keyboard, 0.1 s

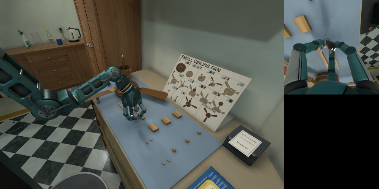R -59 485 495, 0 100 0, -98 0 21, 31, tips 0 -36 153, 15 9 158, -15 9 157. Base. Camera 566, -1 58 81, 100 2 0

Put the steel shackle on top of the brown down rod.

> a1 r3 w3 i2 e2 x15
